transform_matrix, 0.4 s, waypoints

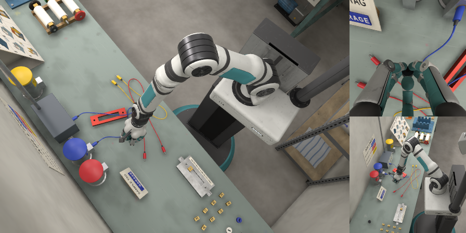R 459 -276 62, 27 0 -96, -77 -60 -22, 22, tips 0 -16 147, 15 -5 146, 12 15 151, 12 -17 93, -18 -8 151. Base. Camera 712 -63 1323, -35 -9 -93, -62 77 16
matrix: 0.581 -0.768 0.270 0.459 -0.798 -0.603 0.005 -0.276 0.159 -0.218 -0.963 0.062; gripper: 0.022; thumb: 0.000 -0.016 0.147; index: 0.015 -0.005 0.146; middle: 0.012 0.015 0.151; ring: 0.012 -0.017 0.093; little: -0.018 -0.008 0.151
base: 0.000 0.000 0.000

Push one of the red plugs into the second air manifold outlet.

matrix: 0.557 -0.718 0.417 0.456 -0.794 -0.607 0.015 -0.277 0.243 -0.340 -0.909 0.063; gripper: 0.007; middle: 0.006 0.009 0.148; little: -0.011 -0.004 0.148
